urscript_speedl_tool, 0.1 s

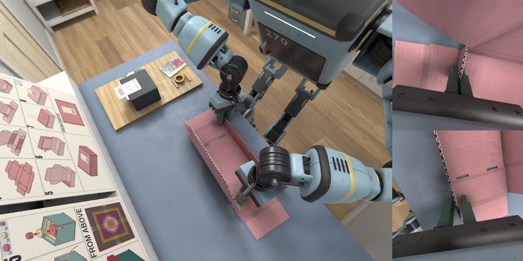R 57 662 386, -14 95 -28, -86 -25 -44, 17. L 106 670 124, -22 97 -12, -47 0 88, 2. Camera 687, -5 88 47, 100 6 0

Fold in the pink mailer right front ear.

speedl(in_tool([0.009, 0.076, 0.016, 0.03, 0.03, 0.01]), a=5) # right
rq_move(206) # right
speedl(in_tool([0.000, 0.000, 0.000, 0.00, 0.00, 0.00]), a=5) # left
rq_move(255) # left
